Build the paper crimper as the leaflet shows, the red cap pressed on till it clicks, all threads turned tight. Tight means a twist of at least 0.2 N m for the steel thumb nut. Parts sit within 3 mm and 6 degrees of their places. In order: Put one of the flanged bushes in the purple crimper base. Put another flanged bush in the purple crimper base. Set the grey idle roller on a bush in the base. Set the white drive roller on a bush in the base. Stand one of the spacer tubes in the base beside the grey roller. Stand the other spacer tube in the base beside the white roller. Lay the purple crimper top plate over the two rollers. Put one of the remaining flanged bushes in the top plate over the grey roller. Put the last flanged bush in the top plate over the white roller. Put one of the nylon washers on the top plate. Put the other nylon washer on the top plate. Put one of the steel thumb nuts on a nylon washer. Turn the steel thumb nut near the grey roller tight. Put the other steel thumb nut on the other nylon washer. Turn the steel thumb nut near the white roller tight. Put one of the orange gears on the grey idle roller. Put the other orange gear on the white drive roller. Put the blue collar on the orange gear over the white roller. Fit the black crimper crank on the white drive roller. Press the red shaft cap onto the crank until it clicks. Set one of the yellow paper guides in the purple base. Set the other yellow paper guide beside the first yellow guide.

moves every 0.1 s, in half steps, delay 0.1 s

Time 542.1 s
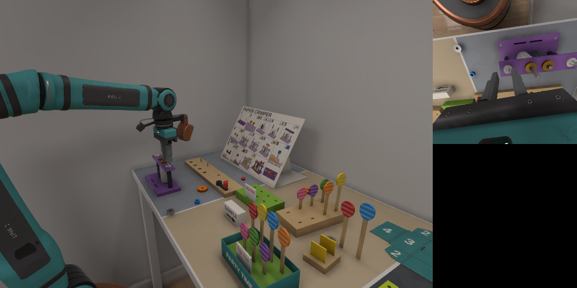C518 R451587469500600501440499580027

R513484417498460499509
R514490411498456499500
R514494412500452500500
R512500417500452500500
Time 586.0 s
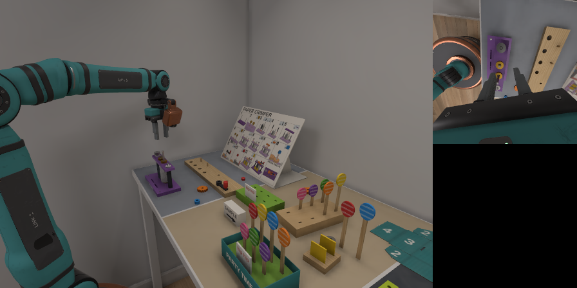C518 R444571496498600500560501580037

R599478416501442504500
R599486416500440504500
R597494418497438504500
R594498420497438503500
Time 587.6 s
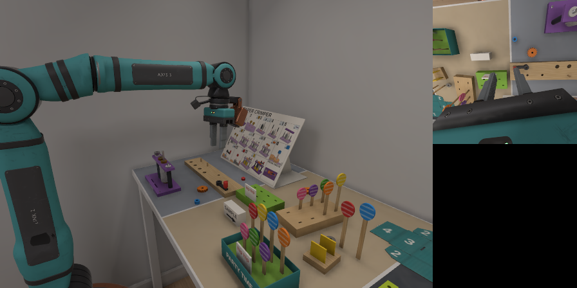C518 R503569447495599487430506572037

R581498431494438500500
R582498430493438498500
R583498431493438497500
R584498430494438497500
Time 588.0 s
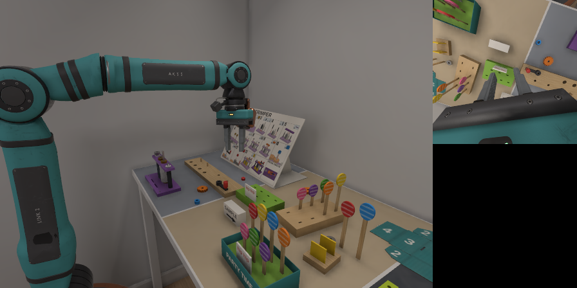C518 R515569437499599483412507547037

R585496431493438499500
R587496430493438498500
R588498429493438498500
R589498428495438497500
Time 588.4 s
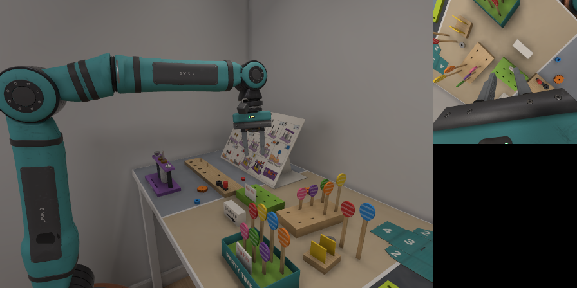C518 R531569425507598481401509508037

R592496426496438496500
R594498425494438496500
R598496421495438493500
R602498419495438493500
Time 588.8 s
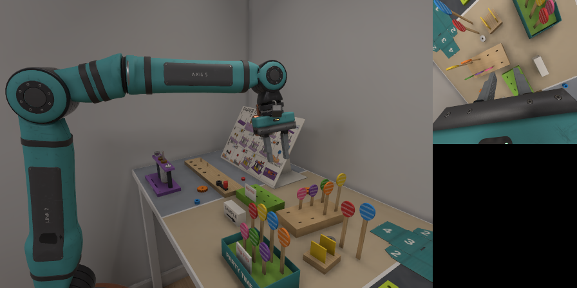C518 R547569412515597483404510473037

R607502416495438495500
R607508415496438494500
R601522420496444494500
R587534429497452493500
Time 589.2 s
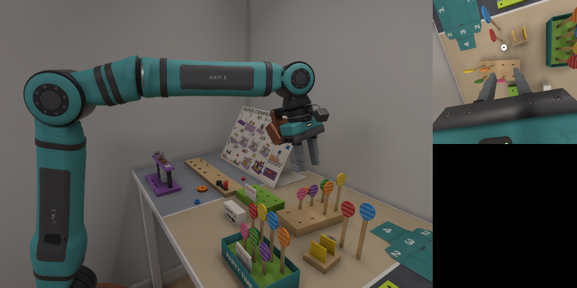C518 R565571399523597488420512442037

R569550446498464496500
R548562462498472496500
R526558478
R511546489
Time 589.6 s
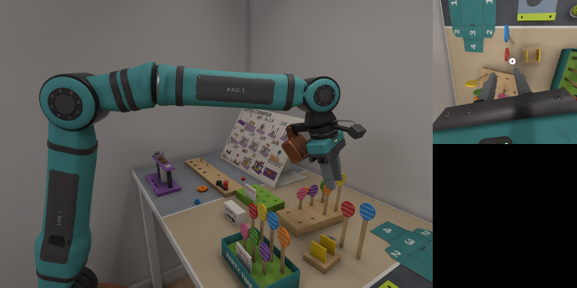C518 R575579392527596492431513429037

R502526496
hold
hold
hold
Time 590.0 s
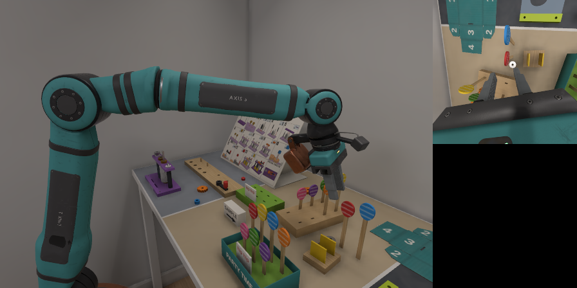C518 R576584391527596492432513427037

hold
hold
hold
R496496501
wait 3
R497496500
hold
hold
R496506498
R493520498
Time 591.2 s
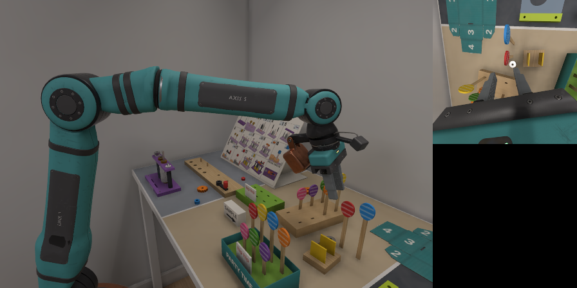C518 R575584391527596492432513428037

R492540497499502499500
R493556496499504499500
R494568497
R496574498
